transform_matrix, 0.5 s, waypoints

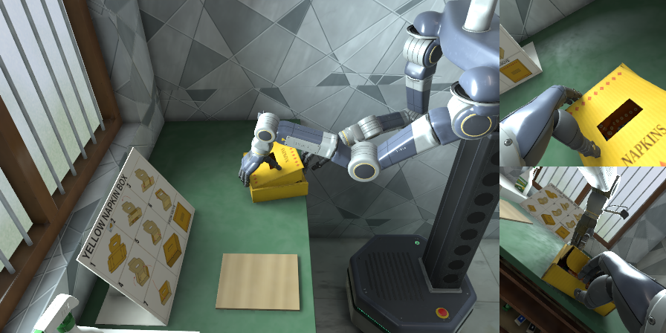R 458 6 872, 51 10 -85, 84 17 52, 19, tips 15 30 124, 21 66 126, 4 63 126, -13 64 121, -28 65 109. L 624 56 883, -39 -25 -89, -92 2 40, 96, tips 15 12 123, 21 -107 124, 4 -107 125, -12 -107 122, -27 -103 103. Base. Camera 560 1091 1730, 8 -78 -62, -100 -6 -6
right matrix: -0.196 0.838 0.510 0.458 0.981 0.169 0.100 0.006 -0.002 0.519 -0.855 0.872; gripper: 0.019; thumb: 0.015 0.030 0.124; index: 0.021 0.066 0.126; middle: 0.004 0.063 0.126; ring: -0.013 0.064 0.121; little: -0.028 0.065 0.109
left matrix: 0.077 -0.917 -0.391 0.624 -0.969 0.023 -0.245 0.056 0.234 0.398 -0.887 0.883; gripper: 0.096; thumb: 0.015 0.012 0.123; index: 0.021 -0.107 0.124; middle: 0.004 -0.107 0.125; ring: -0.012 -0.107 0.122; little: -0.027 -0.103 0.103
base: 0.000 0.000 0.000

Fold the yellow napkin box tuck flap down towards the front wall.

right matrix: -0.196 0.824 0.531 0.469 0.981 0.165 0.105 0.006 -0.001 0.542 -0.841 0.872; gripper: 0.022; thumb: 0.014 0.030 0.124; index: 0.021 0.063 0.125; middle: 0.004 0.071 0.127
left matrix: 0.072 -0.914 -0.399 0.621 -0.969 0.030 -0.245 0.054 0.236 0.404 -0.884 0.882; gripper: 0.088; thumb: 0.015 0.011 0.123; index: 0.022 -0.097 0.127; middle: 0.005 -0.102 0.126; little: -0.028 -0.105 0.102
base: 0.000 0.000 0.001
